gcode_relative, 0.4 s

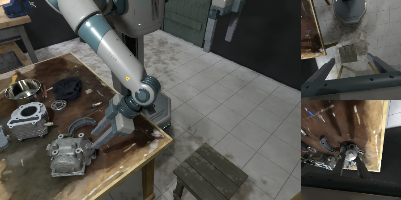R 549 -591 102, -38 -54 -75, 88 -46 -11, 40. L 616 -73 310, 0 0 -100, 0 100 0, 128. Camera 968 -717 633, -56 49 -67, 65 76 1

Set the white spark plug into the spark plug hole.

T1 G91 G1 X-12.8 Y21.8 Z13.8 A11.0 B6.4 C16.6 S26.1
T2 G91 G1 X0.1 Y0.3 Z-0.1
